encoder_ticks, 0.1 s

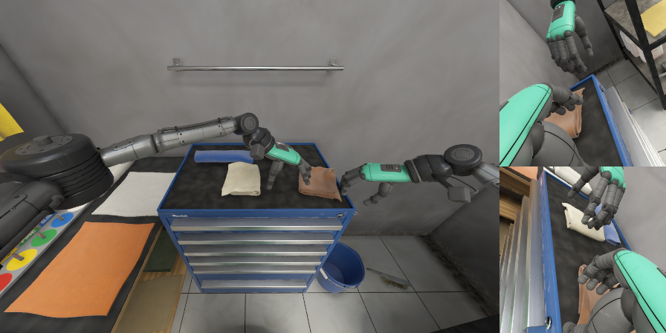R joints 12 73 -8 101 113 -65 -57, 441 -320 203, 9 19 -98, 45 87 21, 52, tips 15 13 124, 21 80 125, 4 80 125, -13 81 122, -27 83 109. L joints 88 19 -89 80 112 -52 -32, 467 -117 232, -7 -13 -99, -8 99 -13, 96, tips 15 11 123, 21 -104 125, 4 -104 125, -13 -105 122, -28 -103 103. Torso joints 360. Base. Head 0 36. Camera 100 0 579, 79 0 -61, 0 -100 0
2183,2875,1957,3195,3338,1307,1402,52,15,13,124,21,80,125,4,80,125,-13,81,122,-27,83,109,3051,2262,1038,2961,3327,1458,1688,96,15,11,123,21,-104,125,4,-104,125,-13,-105,122,-28,-103,103,360,0,0,2048,2047,2458

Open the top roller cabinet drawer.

1949,2909,2125,3256,3404,1421,1378,53,15,13,124,21,81,125,4,81,125,-13,81,122,-27,83,109,3052,2275,1040,2949,3328,1441,1678,96,15,11,123,21,-104,125,4,-104,125,-13,-105,122,-28,-103,103,361,0,0,2048,2046,2458
